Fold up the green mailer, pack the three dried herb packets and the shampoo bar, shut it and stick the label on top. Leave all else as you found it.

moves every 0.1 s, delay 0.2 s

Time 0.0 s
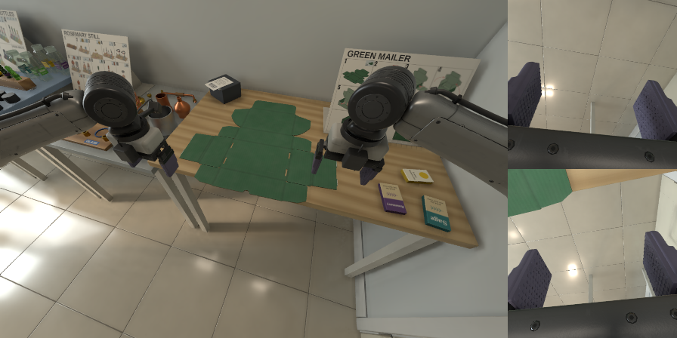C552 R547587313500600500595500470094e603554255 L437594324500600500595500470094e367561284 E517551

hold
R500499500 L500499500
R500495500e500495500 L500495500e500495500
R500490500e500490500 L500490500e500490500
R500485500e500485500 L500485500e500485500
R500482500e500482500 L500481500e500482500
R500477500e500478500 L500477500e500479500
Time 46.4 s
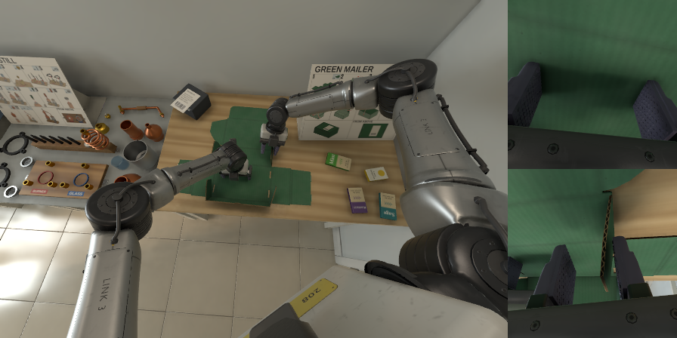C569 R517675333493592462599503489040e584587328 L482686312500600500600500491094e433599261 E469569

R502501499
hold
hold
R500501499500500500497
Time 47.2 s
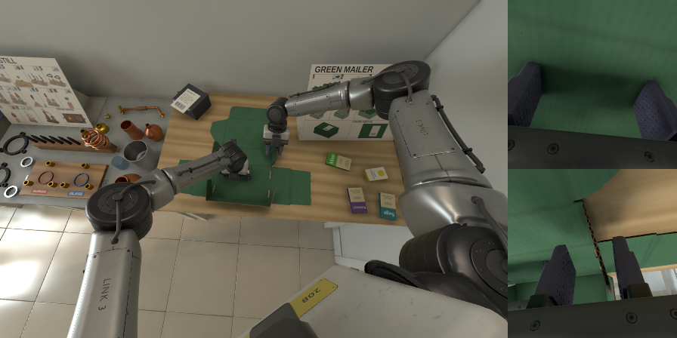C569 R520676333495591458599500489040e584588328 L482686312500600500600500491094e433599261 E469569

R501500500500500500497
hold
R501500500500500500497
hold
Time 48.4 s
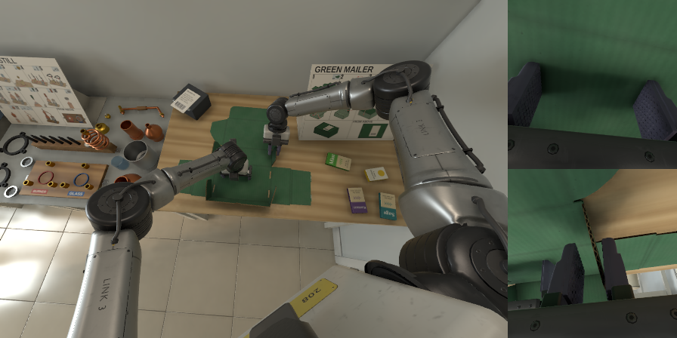C569 R520676333495591458599500489022e584588328 L482686312500600500600500491094e433599261 E469569

R500500499500500500497
hold
R501500500500500500497
hold
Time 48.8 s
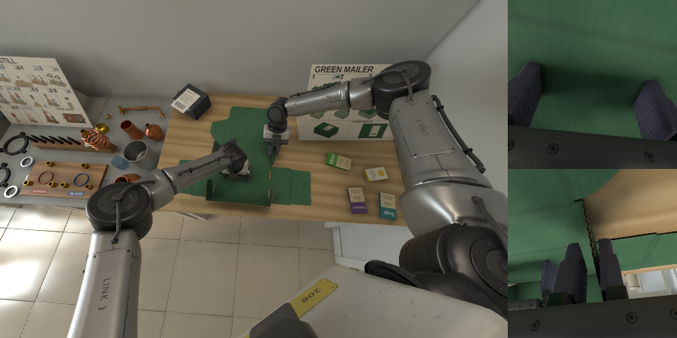C569 R520676333495591458599500489016e584588328 L482686312500600500600500491094e433599261 E469569

R501501500500500499497
R500501499
R500500499500500500497
hold
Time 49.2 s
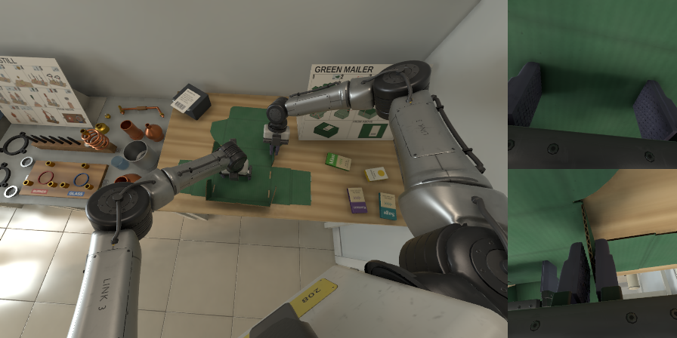C569 R520676333496591458599500489010e584588328 L482686312500600500600500491094e433599261 E469569

R501500500500500500497
hold
R501499499
R500498497
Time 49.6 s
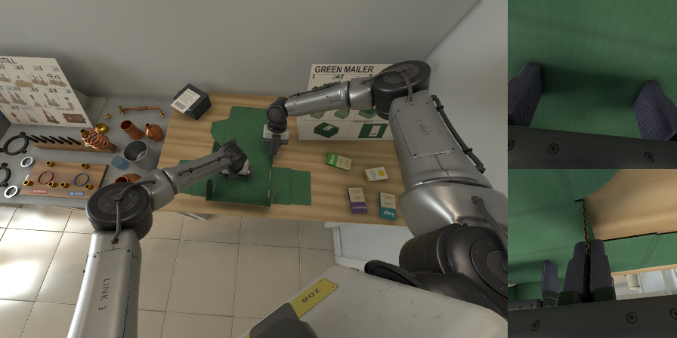C569 R520676333495591458599500489003e584588328 L482686312500600500600500491094e433599261 E469569

R500496495
R500494492500500500507
R499492489500500500500 L499507499
R498490486499499500500
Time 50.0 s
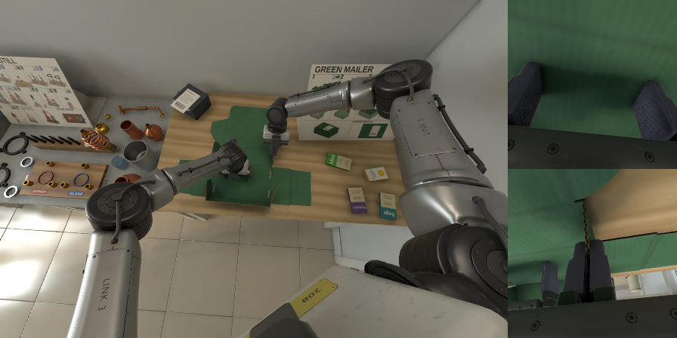C569 R520675332496592461599500488003e585587328 L482686312501600500600499490094e432599261 E469569

R498491485500499500500
R498492483501499500500
R498494480503499500500
R497496478507499499500
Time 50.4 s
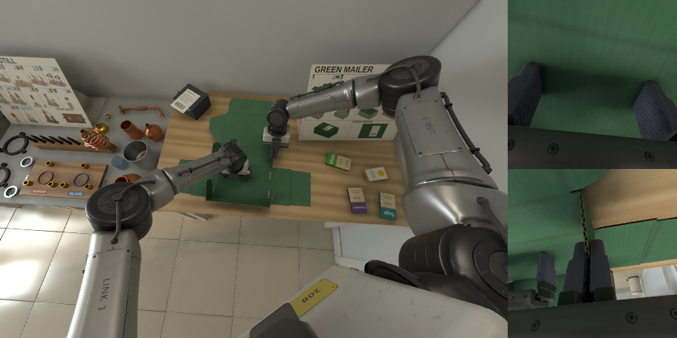C569 R519672327496593463599500488003e587584327 L482686312500600500600500490093e432599261 E469569

R498499478512499498500
R498502477516498498500
R498504477519498498500
R498507477519498498500e486500503
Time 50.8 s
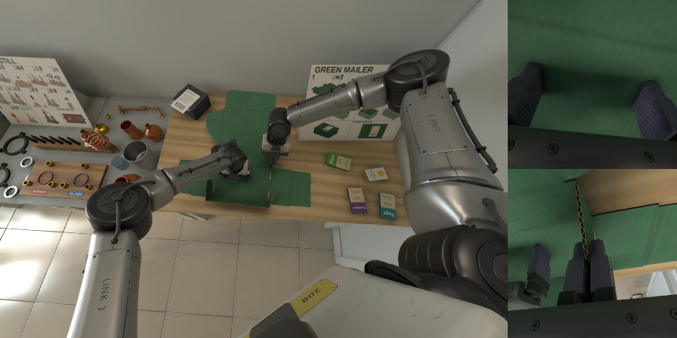C569 R518670321498597477599499488003e588582328 L482686312500600500600500490093e432599261 E469569

R498508479517499498500e483504503
R498509483515499498500e483506503
R499508486511499498500
R499507489508499499500
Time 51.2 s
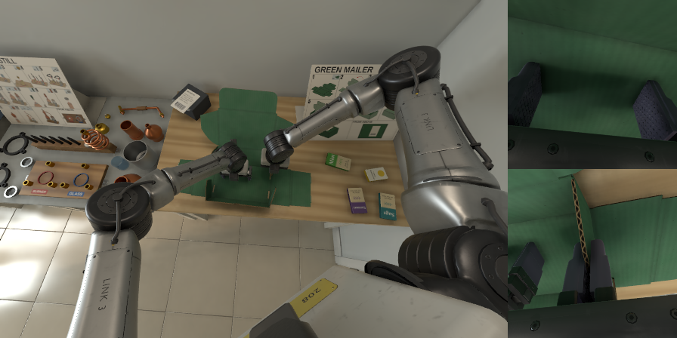C569 R517672313501600508599500488003e582581329 L482686312500600500600500490093e432599261 E469569

hold
R500504495
R500503497
hold
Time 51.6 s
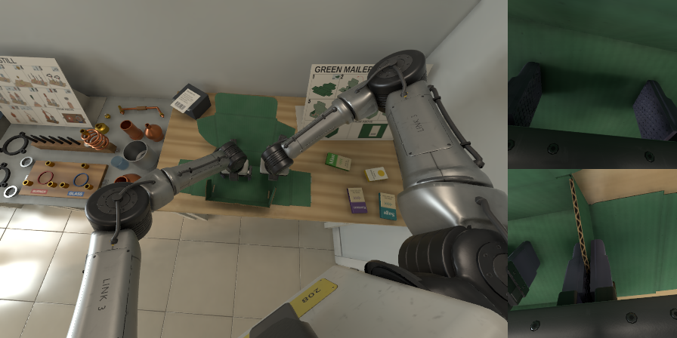C569 R517673311502599516599500488003e580583329 L482686312500600500600500490093e432599261 E469569

R500503497499499500504
R500502497500500500500
R500502496501501499500
R500504494
R500505492501500500500
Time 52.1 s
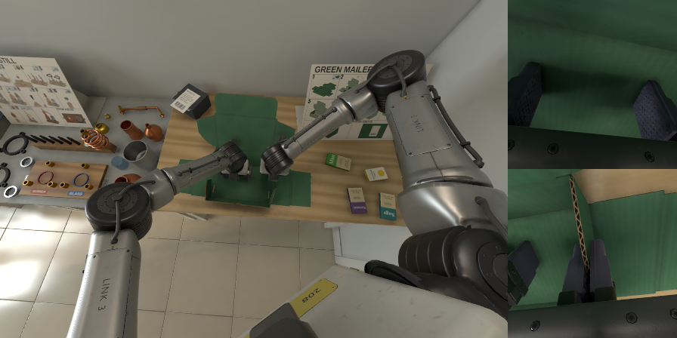C569 R517674311502599517599500488003e579584329 L482686312500600500600500490093e432599261 E469569

R500508489
R499511487500500500500e497514498
R499512487500500500500e499519496
R500513488500499500500e500518496
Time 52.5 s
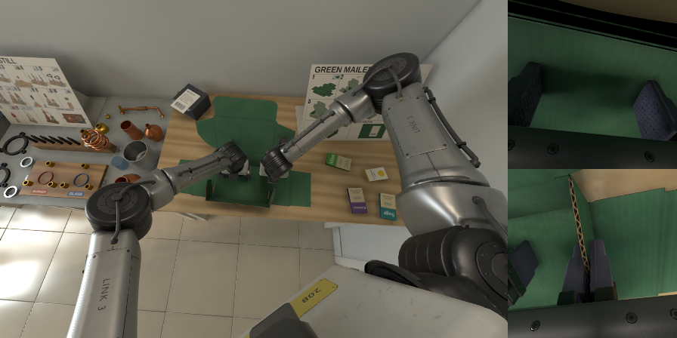C569 R517675309503598521599500487003e578587329 L482686312500600500600500490093e432599261 E469569

R500512490e499513497
R500511492499500500500
hold
R501506497
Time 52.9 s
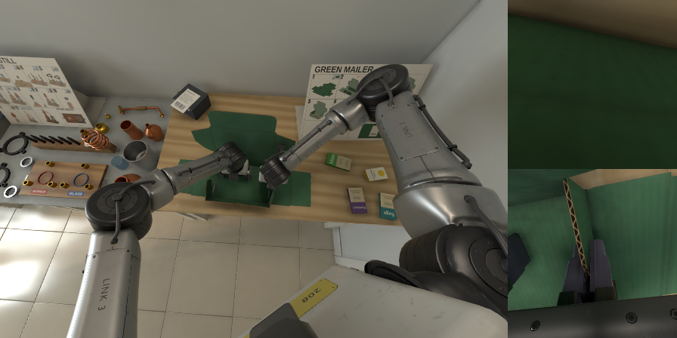C569 R516678306503597524599500488003e577591328 L482686312500600500600500490093e432599261 E469569

hold
hold
R501504498498500500490 L497490498500499500460
L496472496500500500460
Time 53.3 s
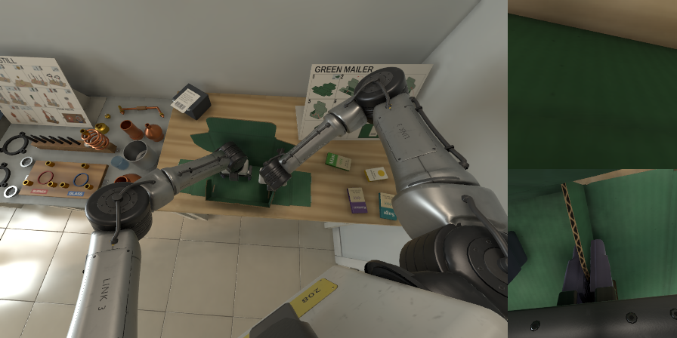C569 R516679305503597524599500488003e577592328 L482686312500600500600500490093e433599261 E469569

L495453495500500500460e480466502
R501504499 L493448493500500500460e479461501
L482455488500501500464
L468467482
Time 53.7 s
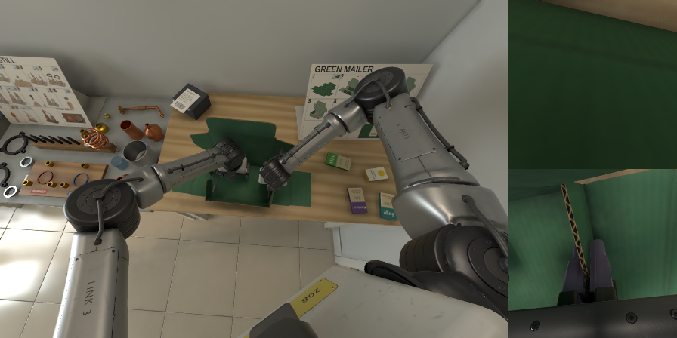C569 R516679305503597524599500488003e577592328 L480672311500600500600500490079e425587262 E469569

L456483478
L452496477499501500500
R500504499498501500500 L461517479e472503479
R499504499498503500500 L474534484e486515486
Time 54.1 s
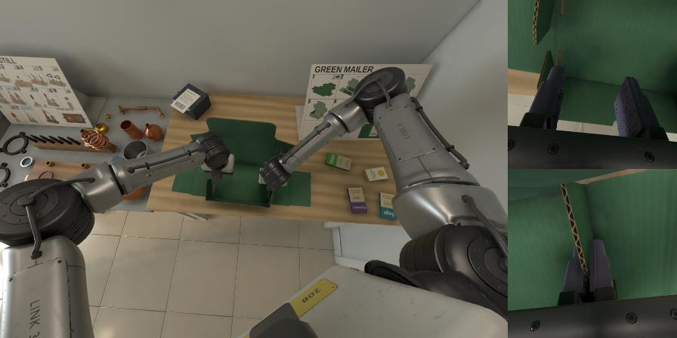C569 R516679305503597523599500488003e577592328 L469661305500600501599500489048e412580256 E469569

R499504499499504500500 L489542491499501500500e499525494
R499504499499504500500 L497540498500501500500e507525500
R499504499498503500500 L502530505
R500504499498503500500 L503518510
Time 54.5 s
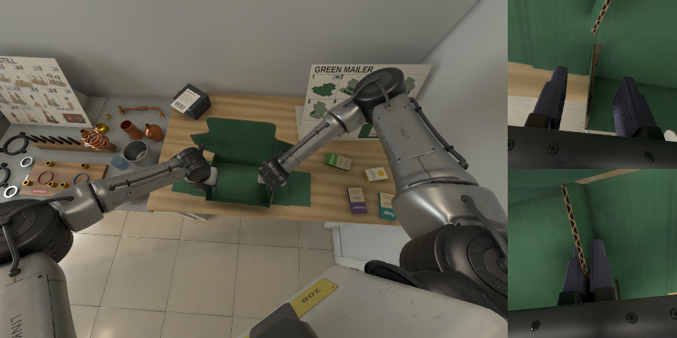C569 R516679305504597524599500483003e576593328 L456674298500600499599500488047e406588250 E469569

R500504499 L503510512
L503507513
L503507513
L503508513
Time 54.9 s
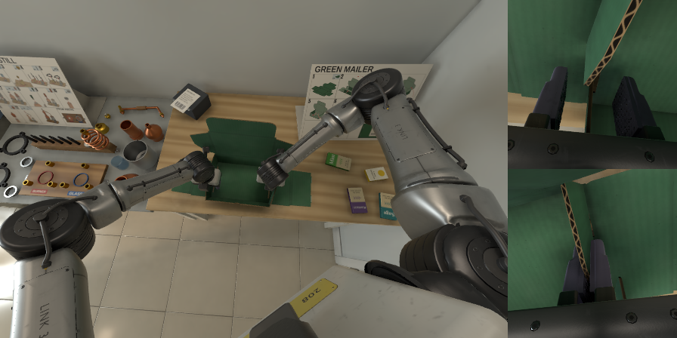C569 R515679305505597523598500480003e575593328 L457681302500600500599500487047e410592251 E469569

L503507510
L502505507
L501503503
hold
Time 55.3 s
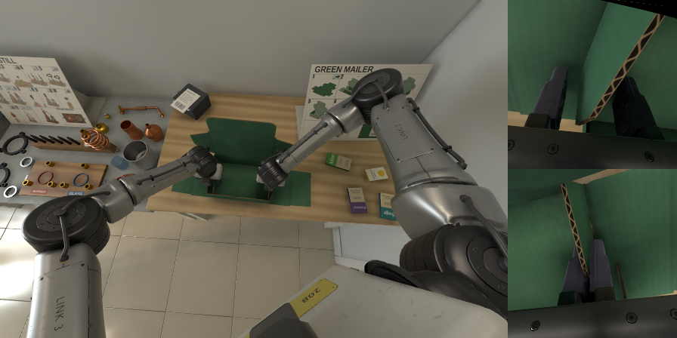C569 R515679305505597523598500480003e575593328 L459684308500600499599500487047e415595254 E469569

hold
L501501500500500502460
L501501500500500504460
L502502500501500504460
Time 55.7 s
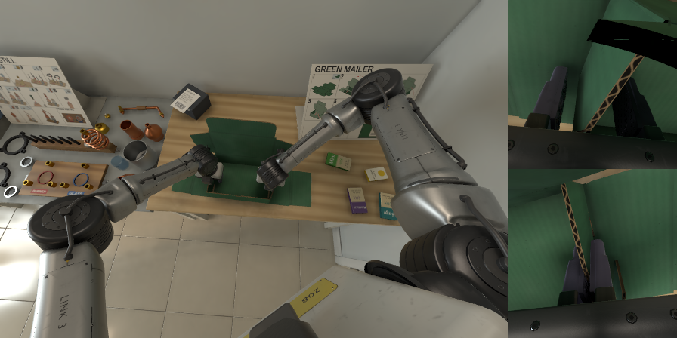C569 R515679305505597523598500480003e576593328 L459684308500600500599500487047e415595254 E469569

L501502500500500503460
L501502499500500502466
hold
L500502499499500501500
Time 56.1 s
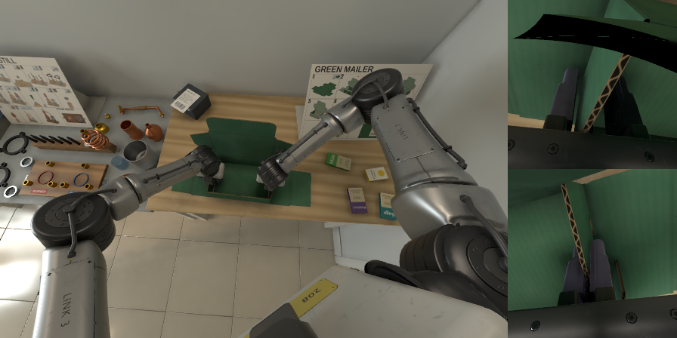C569 R515679305505597523598500480003e575593328 L459684309495600501599505487025e417595255 E469569

hold
R501504499
hold
hold
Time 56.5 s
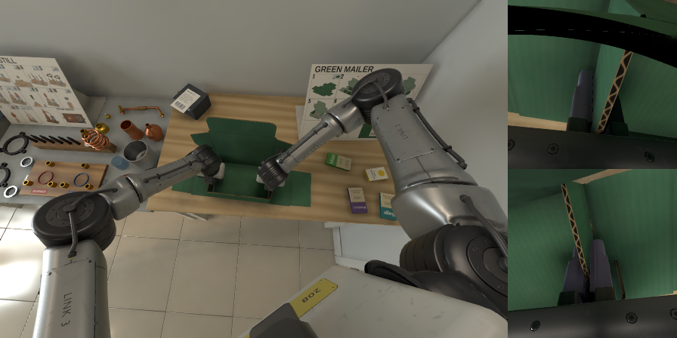C569 R515679305505597523598500480003e576593328 L459684309496600501599504487004e416595255 E469569

hold
R501503499498500500518
R501502499
R501501499
R501500499
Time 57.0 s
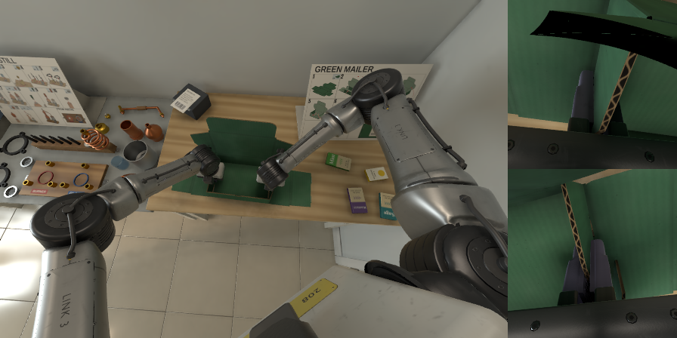C569 R515679305505597523598500480003e575593328 L459684309497600501599503487004e416595255 E469569

hold
R501496499
R501481498496498501500
R503465496493496501500
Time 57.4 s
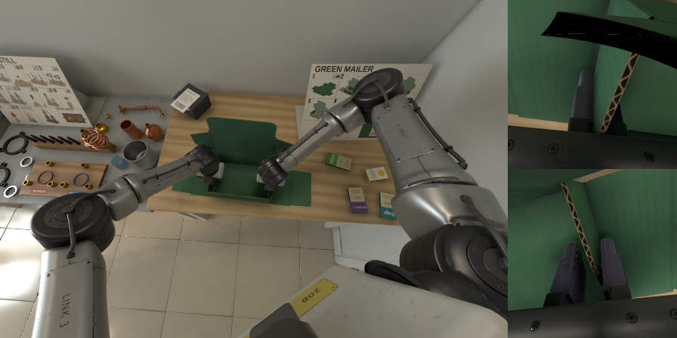C569 R515678305505597522598500480021e576593328 L459684309497600501599503487003e416595255 E469569

R516459494491495501500e530470501
R531463491491496501500e543470496
R548478489493497501500
R558495488495499501500
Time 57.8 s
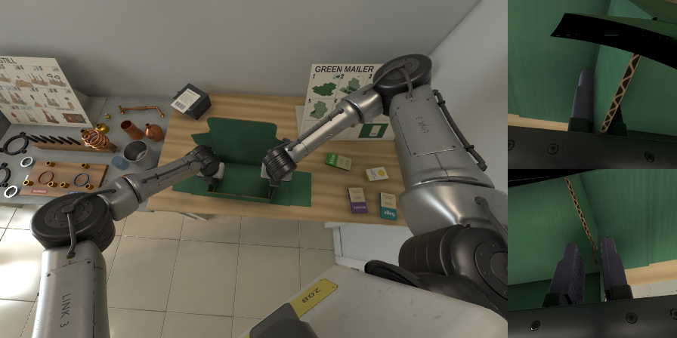C569 R520664303502599512599500485021e583585328 L459684309497600501599503487003e416595255 E469569

R562508487495500500500
R559516489496500500500e563505464
R551530491496500500500e550511466
R543541493497500500500e533514473
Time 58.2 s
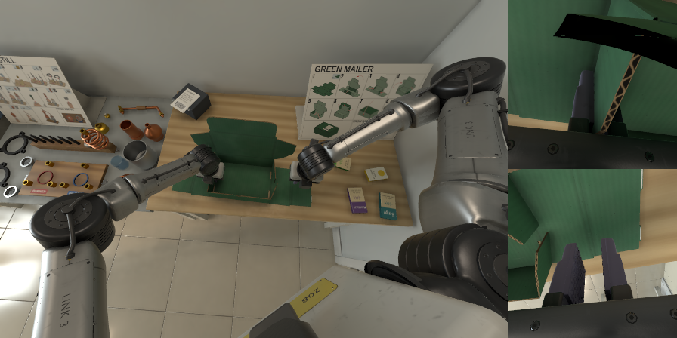C569 R546664298500600504599500487021e616580315 L459684309498600501599502487003e416595255 E469569

R532539495498500500500
R523529497498500500500
R512515499
R504505500
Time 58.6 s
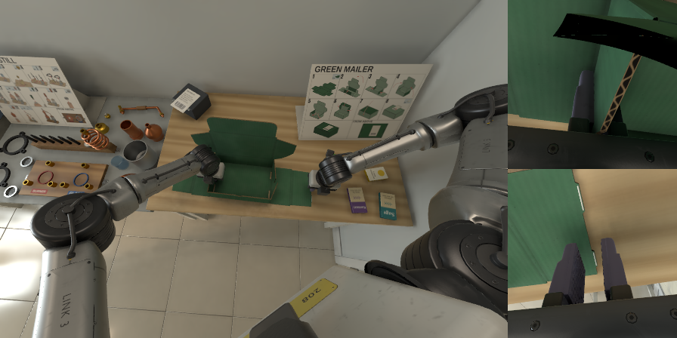C569 R560678295500600501599500487021e625584308 L459684309498600501599502487003e416595255 E469569

hold
hold
R501506500500500500480
R501512501
R499513501
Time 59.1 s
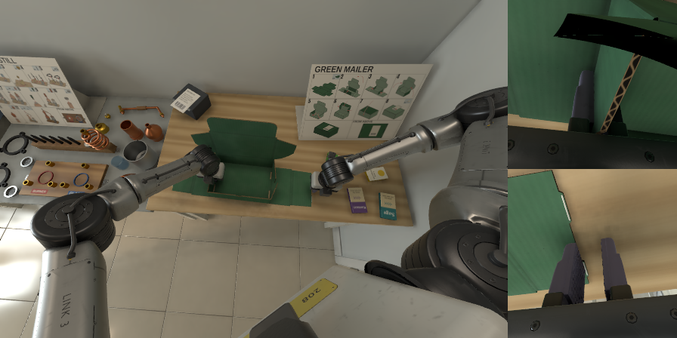C569 R561681295500600500599500487021e625585307 L459684309498600501599502487003e416595255 E469569

R497510500
R496508500
R496505500
R494503501
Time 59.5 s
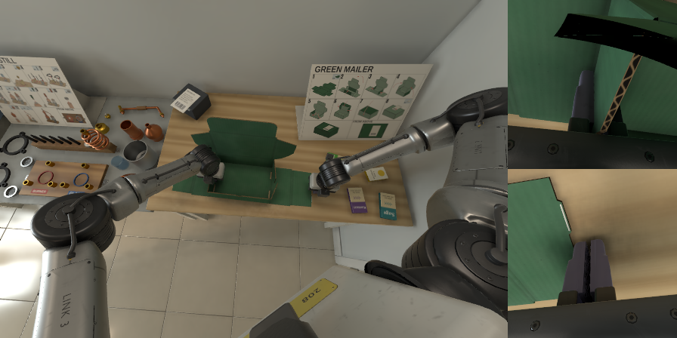C569 R561685296500600500599500487000e623588308 L459684309498600501599502487003e416595255 E469569

R493501501
R494500500
R494498501
R494493501
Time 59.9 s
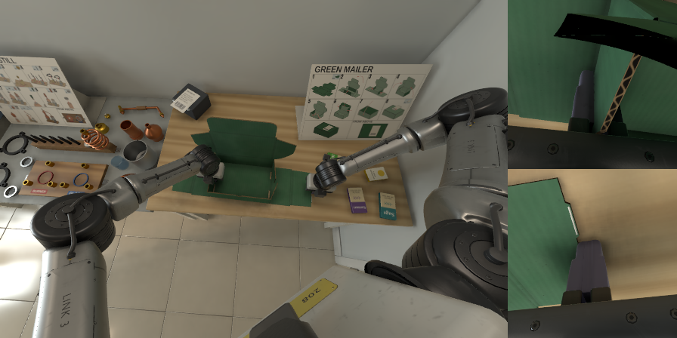C569 R559687296501600500599499487000e621589310 L459684309498600501599502487003e416595255 E469569

R496487500
R495479500501500505500
R492474501501499508500
R488472501501499509500
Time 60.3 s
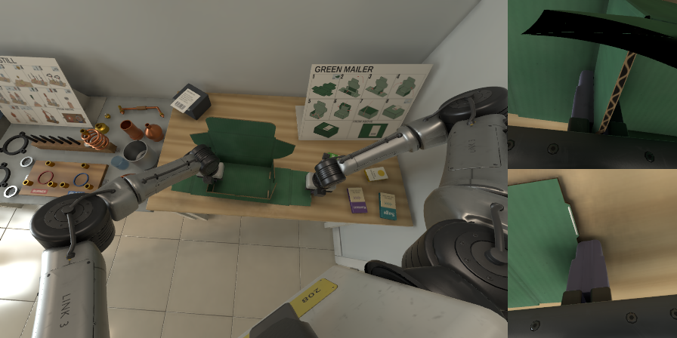C569 R558684296501600500599499487000e621588310 L459684309497600501599503487004e416595255 E469569

R483474502501500508500
R478481502501500507500e497494504
R478489502
R485496501
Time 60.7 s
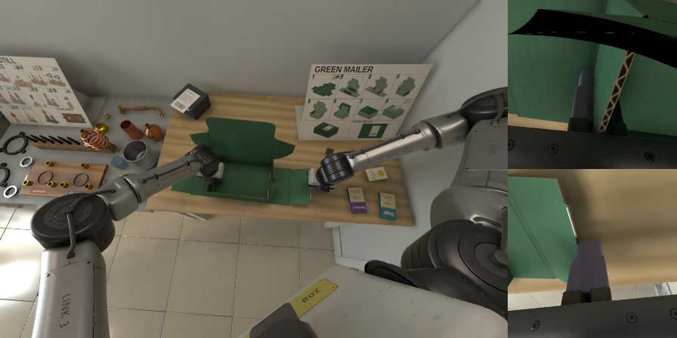C569 R554673297491600501599509487000e627583306 L459684309497600501599503487004e416595255 E469569

R493499500500500502500
hold
R499501500
R499501500500500500540
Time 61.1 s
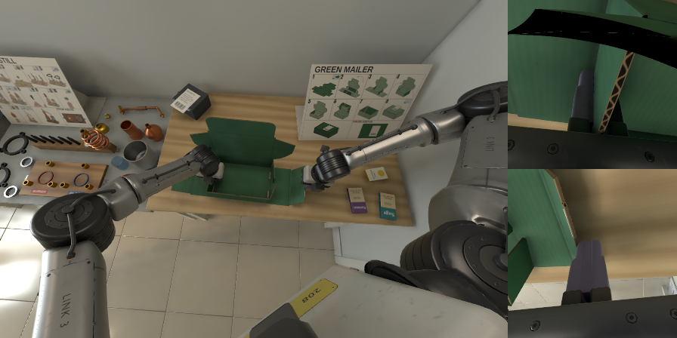C569 R549670297487599502598513487000e624583308 L459684309497600501599503487004e416595255 E469569

R499501500500500500540
R499500500500500500540
R499500500500500500540
R499501500500500500540
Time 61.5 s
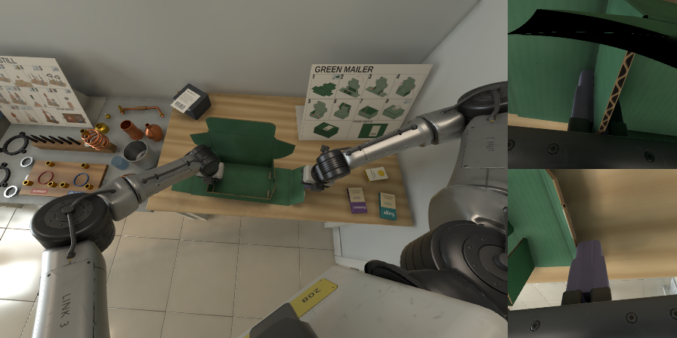C569 R549670297487599502598513487000e624583309 L459684309497600501599503487004e416595255 E469569

R499501499500500501540
R500500499500500501540
R500500499500500500540
R500501500500500500538
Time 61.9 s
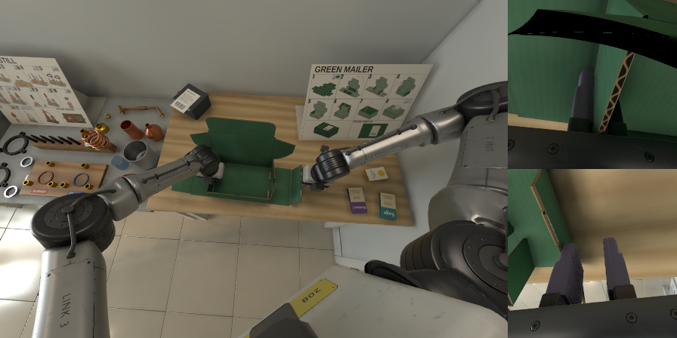C569 R548670297487599502598514487029e624583309 L459684309497600501599503487004e416595255 E469569

hold
hold
hold
hold
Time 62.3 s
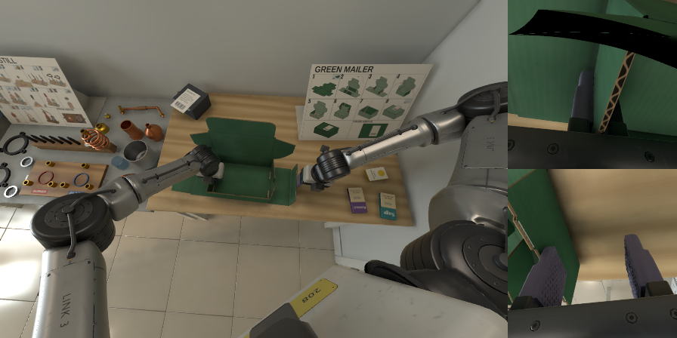C569 R548670297486599502598514487069e624583308 L459684309497600501599503487004e416595255 E469569

hold
R500501499
R498509498500500503500
R497518497500500506500
R500525497500500501500
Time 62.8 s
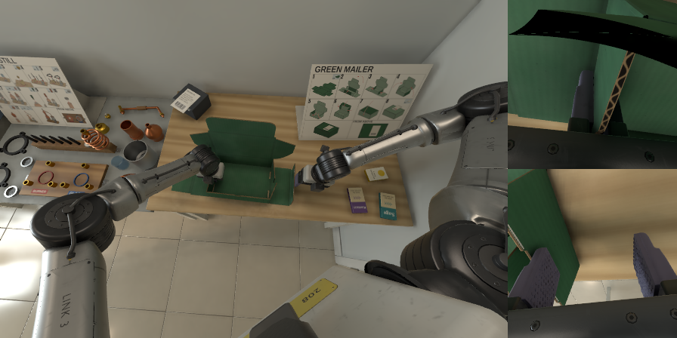C569 R548670297486599502598514487076e624583308 L459684309497600501599503487004e416595255 E469569

R503528498500500492500
R504527499499500486500
R504523499498500485500e471513517
R503516500498500490500
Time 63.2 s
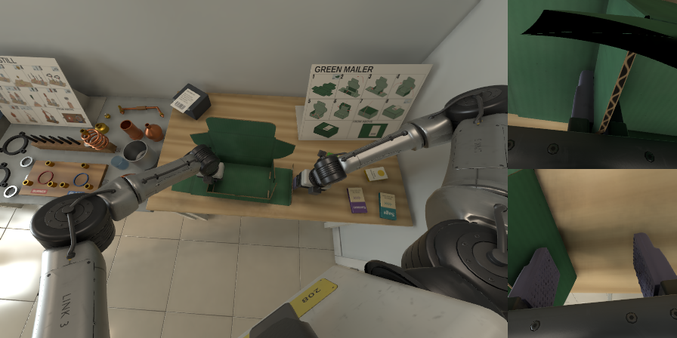C569 R548681296489599502599512487075e618590312 L459684309497600501599503487004e416595255 E469569

R498510500
R496504500
R493501500
R493498501501500502500
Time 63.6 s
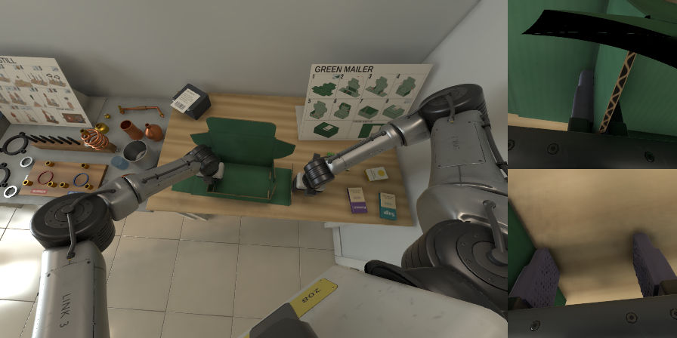C569 R549686296500600500599500487074e613592315 L459684309497600501599503487004e416595255 E469569

R493496501501500506500
R495493501502500511500
R495491501502500515500
R493489501502500517500
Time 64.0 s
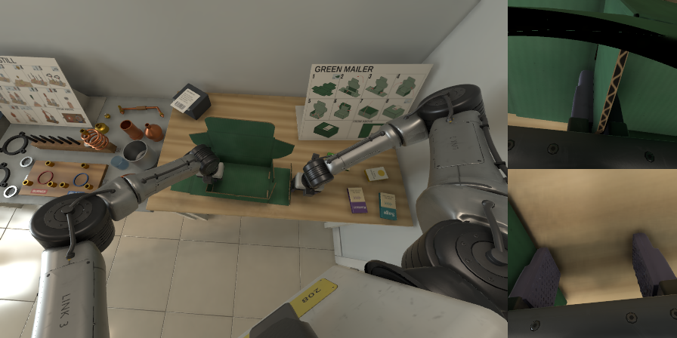C569 R548686297497600500599503487074e613592314 L459684309497600501599503487004e416595255 E469569

R491488501502500517500
R493490501501500511500
R495494501501500505500
L500504499
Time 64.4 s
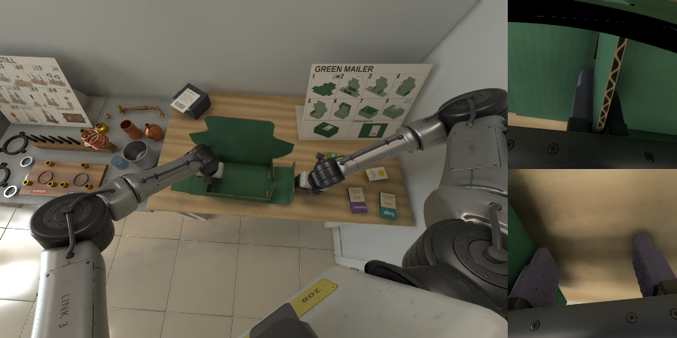C569 R546682297476597503596525487074e622589309 L459683309497600500599503487005e416594255 E469569

R498498500
R498498500
hold
hold
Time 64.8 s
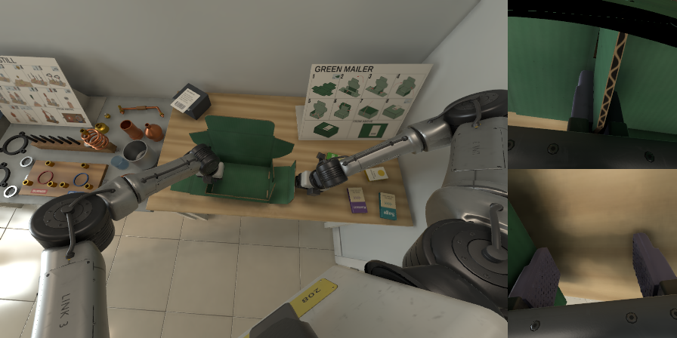C569 R546681297473596504595528488075e623589308 L459683309497600500599503487004e416594255 E469569

R488493502501500512472
R478488504502500522500
R471483504503500525500
R469482504503500523500
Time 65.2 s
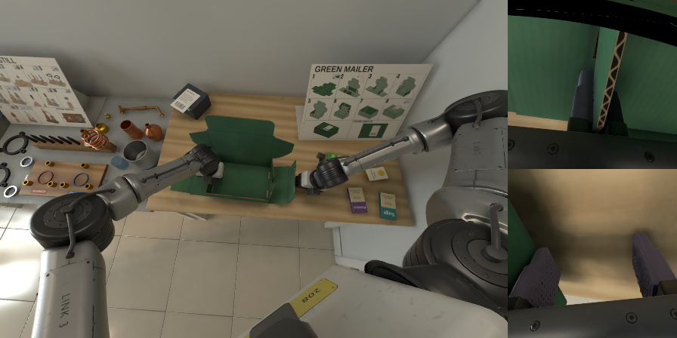C569 R543680297463593505592538488074e626589306 L459683309497600500599503487005e416594255 E469569

R468484504502500520500
R469487504502500517500
R471489503501500513500
R475488503501500507500e489507507
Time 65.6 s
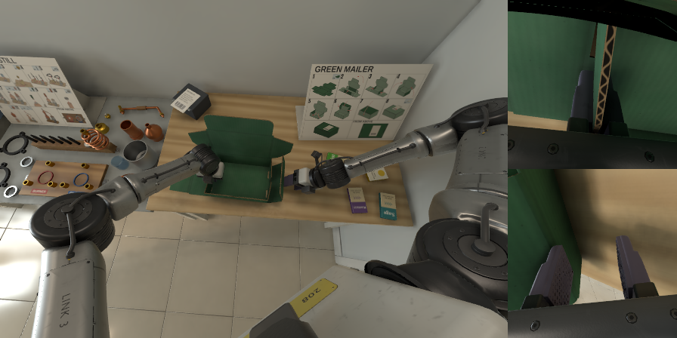C569 R532674299438578508578562490046e627591304 L459683309497600500599503487004e416594255 E469569

R478486503500500501500e484500513
R479486503500500495500
R481491502499500488500
R483497501498500483500
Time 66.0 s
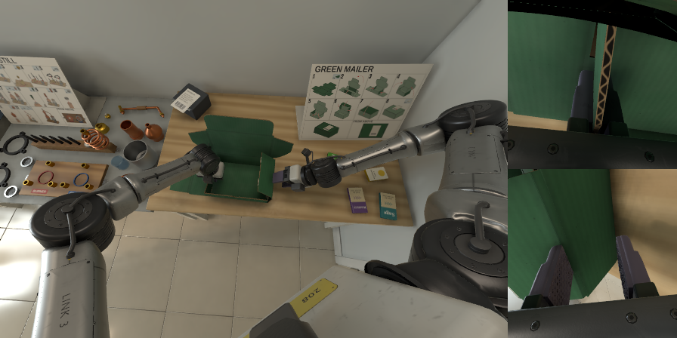C569 R520668301431571509571570491046e620593309 L459683309497600500599503487004e416594255 E469569

R487503501497500477500
R491508500496500473500
R493512500497500473500e447492526
R496515500497500474500
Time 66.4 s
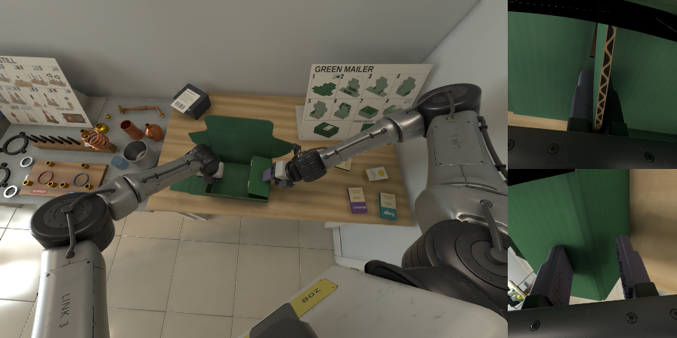C569 R513667302448585507584553489046e609591317 L459683309497600500599503487004e416594255 E469569

R501519499497500475500
R505521499497500477500
R505514499498500485500
R503506499
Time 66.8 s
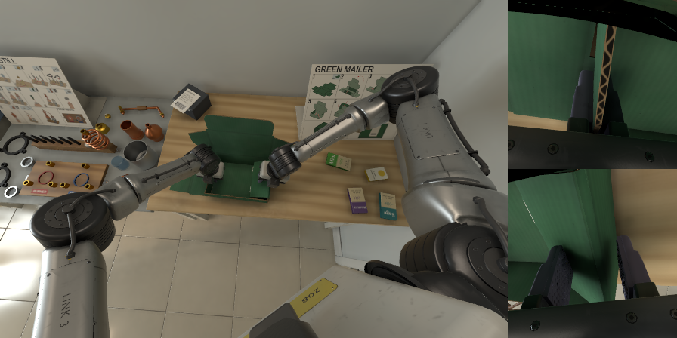C569 R511672302482598502598518487047e588590326 L459684309497600500599503487004e416595255 E469569

hold
hold
hold
R501505499500500497460 L500505499
